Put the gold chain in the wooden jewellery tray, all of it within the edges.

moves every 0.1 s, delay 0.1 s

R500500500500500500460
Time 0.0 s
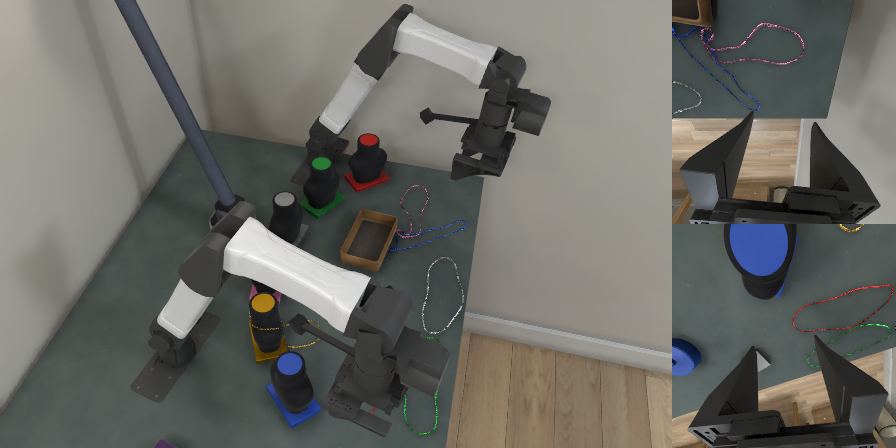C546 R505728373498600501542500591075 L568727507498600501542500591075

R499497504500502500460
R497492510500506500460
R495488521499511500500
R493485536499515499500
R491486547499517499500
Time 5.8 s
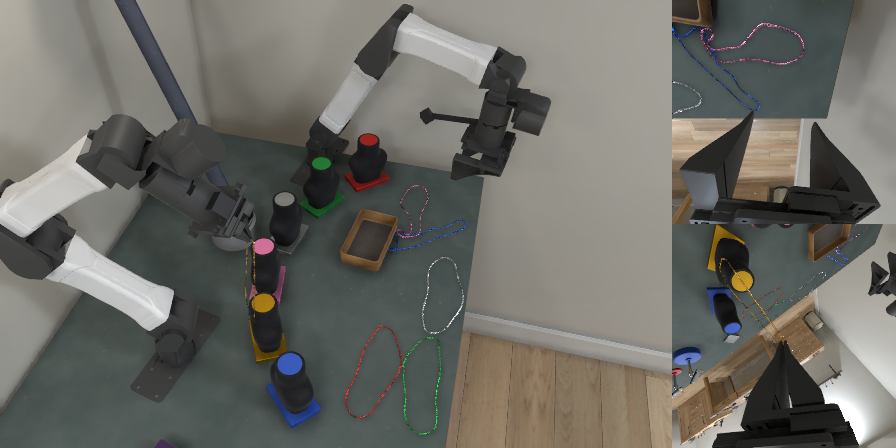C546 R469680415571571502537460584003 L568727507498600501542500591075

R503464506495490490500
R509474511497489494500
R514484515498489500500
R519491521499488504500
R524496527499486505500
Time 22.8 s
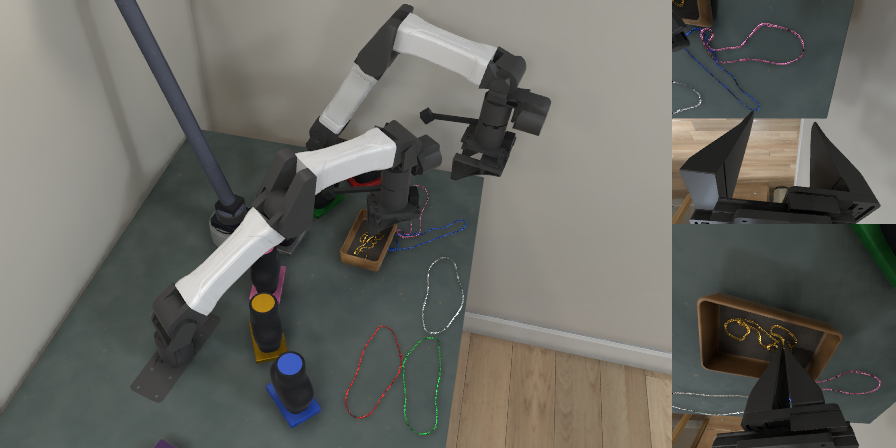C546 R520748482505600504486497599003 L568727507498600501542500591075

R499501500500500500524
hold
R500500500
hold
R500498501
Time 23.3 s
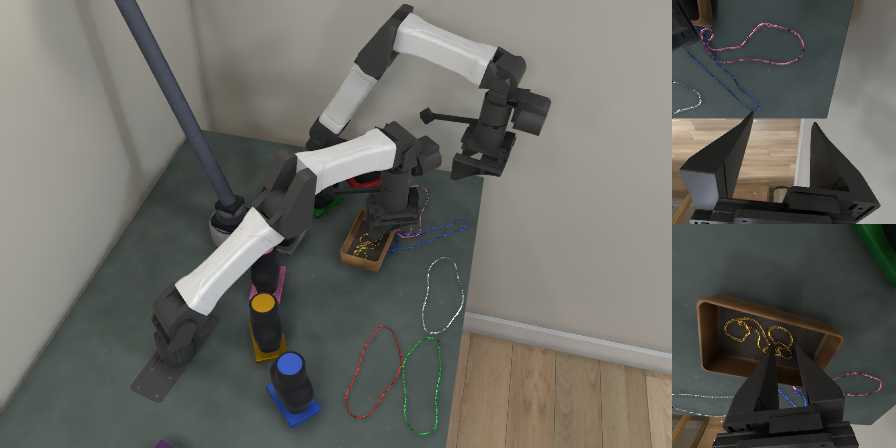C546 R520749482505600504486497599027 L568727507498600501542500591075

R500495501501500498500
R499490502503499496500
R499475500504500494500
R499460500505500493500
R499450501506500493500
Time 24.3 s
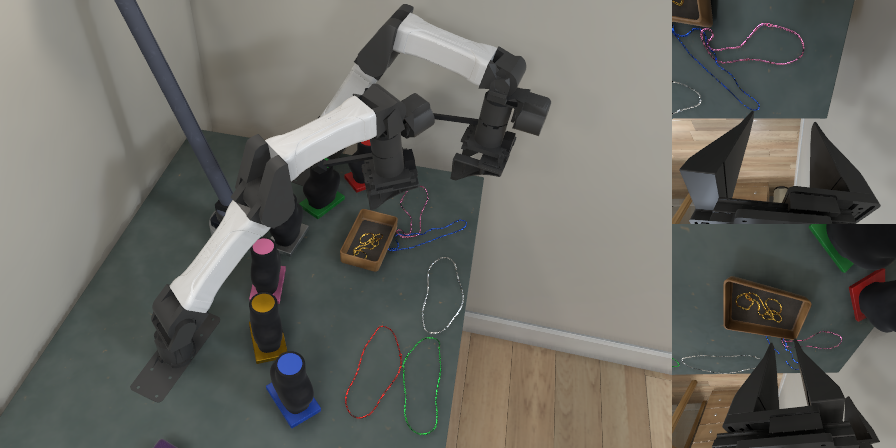C546 R520724482520597515485488598027 L568727507498600501542500591075

hold
R500497500
hold
hold
hold
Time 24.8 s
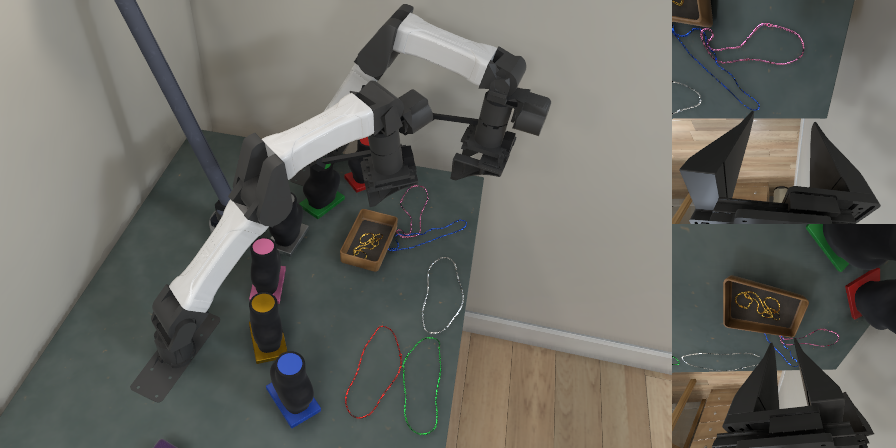C546 R520723482521597515485488598027 L568727507498600501542500591075

hold
hold
hold
hold
hold
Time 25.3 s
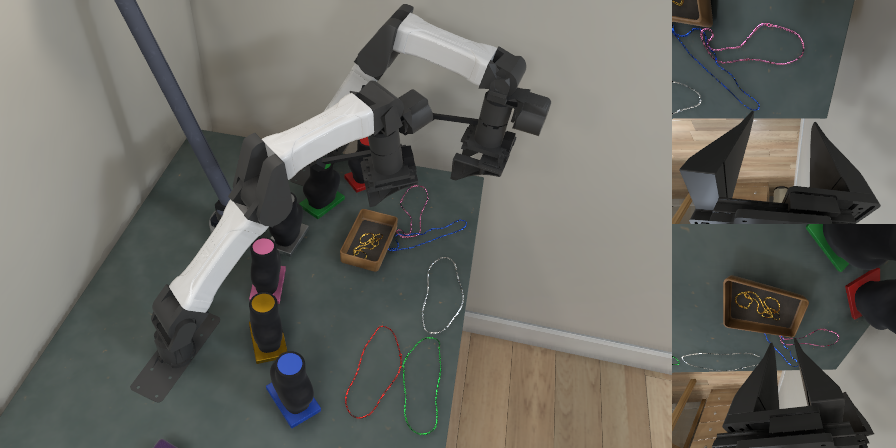C546 R520723482521597515485488598027 L568727507498600501542500591075

done
